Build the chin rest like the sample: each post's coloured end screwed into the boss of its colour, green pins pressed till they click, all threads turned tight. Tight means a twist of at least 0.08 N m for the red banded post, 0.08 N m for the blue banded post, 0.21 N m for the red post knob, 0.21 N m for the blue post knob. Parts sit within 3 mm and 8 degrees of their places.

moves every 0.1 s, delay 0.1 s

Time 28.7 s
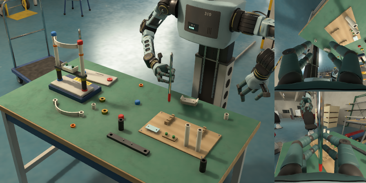C531 R540710630541500409409500459008t519489630i519513630m481513630r481488630e517691754 L612685549493592539401500483044t519530631i519470631m481470631r481530631e670636581

B512439457
B512435454
B513433452
B513433452
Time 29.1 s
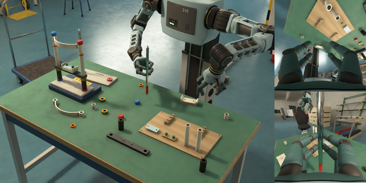C531 R510710650529500404404500471008t519489630i519513630m481513630r481488630e503690777 L572685561498592539400500496044t519530631i519470631m481470631r481530631e633636586

B512434453
B511437455
B511441458
B511447462
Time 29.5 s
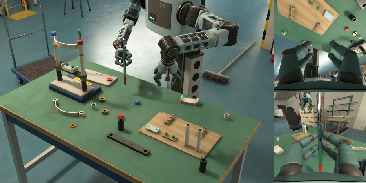C531 R480710678515500401401500485008t519489630i519513630m481513630r481488630e491691804 L529685580504592539400500510044t519530631i519470631m481470631r481530631e594636597

B509455468
B507464474
B506474481
B504484488
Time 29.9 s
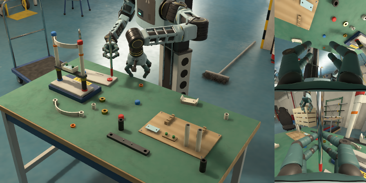C531 R462710700505500400400500495008t519489630i519513630m481513630r481488630e485690824 L500685598508592538402500520044t519530631i519470631m481470631r481530631e567636607

Rt500513494i500478488m500479489r500519490
hold
hold
hold
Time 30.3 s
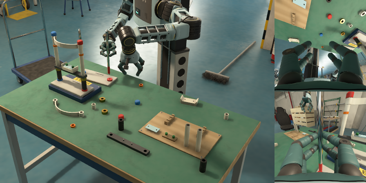C531 R459710704503500400400500497008t519489630i519512630m481512630r481488630e484691828 L495685602508592538402500522044t519530631i519470631m481470631r481530631e561636610

hold
Rt500514494i500477488m500478489r500520490
hold
hold
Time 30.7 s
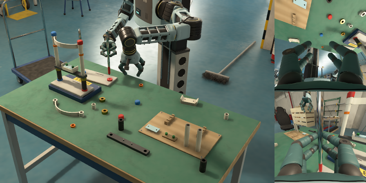C531 R459710704503500400400500497008t519488630i519512630m481512630r481488630e484691828 L495685602508592538402500522044t519530631i519470631m481470631r481530631e561636610

R501501501
R501508502
R501515503
R501514503
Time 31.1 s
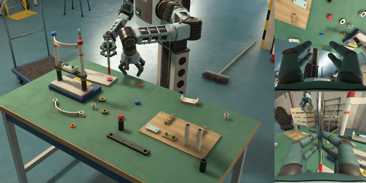C531 R459711704503500400400500497008t519488630i519512630m481512630r481488630e485691827 L495685601508592538402500522044t519530631i519470631m481470631r481530631e561636610

R502508503
hold
hold
hold
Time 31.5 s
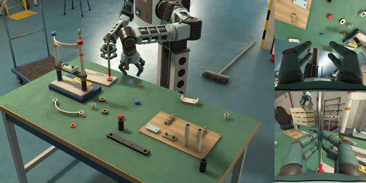C531 R459715704503500400400500497008t519488630i519512630m481512630r481488630e487692826 L495685601508592538402500522044t519530631i519470631m481470631r481530631e561636610

R500500501
R500502501
R500504502
R500506502
R500507502
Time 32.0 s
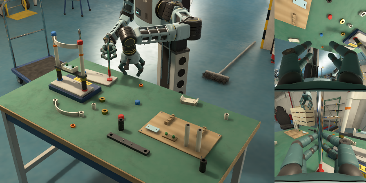C531 R459715705503500400400500497008t519488630i519512630m481512630r481488630e487692826 L495685601508592538402500522044t519530631i519470631m481470631r481530631e561636610

R500507502
R501506502
R501507501
R500507501
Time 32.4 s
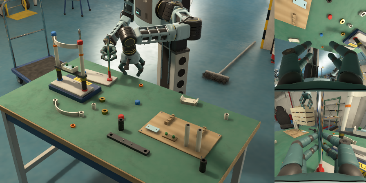C531 R459718705503500400400500497008t519488630i519512630m481512630r481488630e488693825 L495685601508592538402500522044t519530631i519470631m481470631r481530631e561636610

R500507501
R500499502
hold
hold
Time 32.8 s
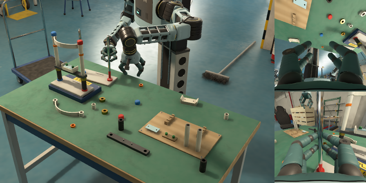C531 R459719705503500400400500497008t519488631i519512630m481512630r481488630e489694825 L495685601508592538402500522044t519530631i519470631m481470631r481530631e561636610

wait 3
R499498502
R499496502
hold
hold
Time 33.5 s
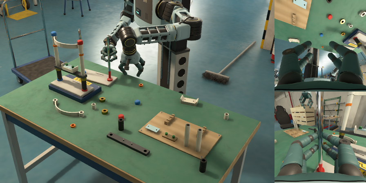C531 R459718705503500400400500497008t519488631i519512630m481512630r481488630e489693825 L495685601508592538402500522044t519530631i519470631m481470631r481530631e561636610

hold
hold
hold
hold
